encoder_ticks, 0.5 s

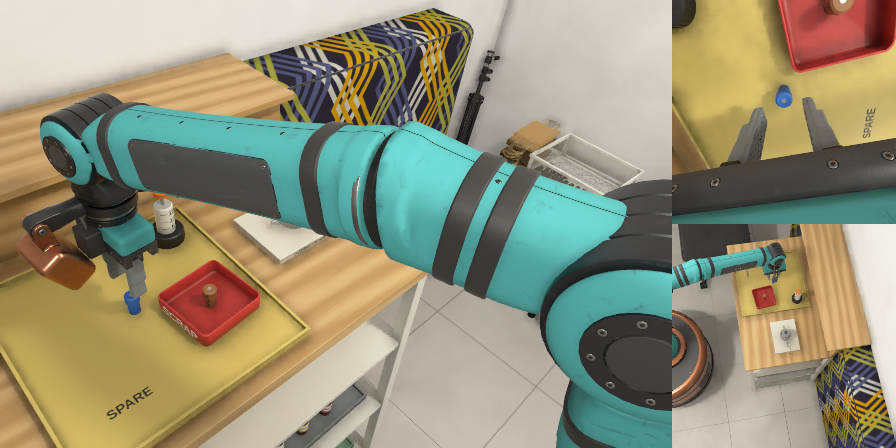R joints 1 11 94 0 74 -81, 766 -16 879, 0 0 -100, -99 17 0, 41. Camera 311 295 1438, 33 -68 -65, -86 -50 10
2063,2178,3123,2047,2889,1122,41

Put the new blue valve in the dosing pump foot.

2064,2187,3156,2047,2847,1123,41
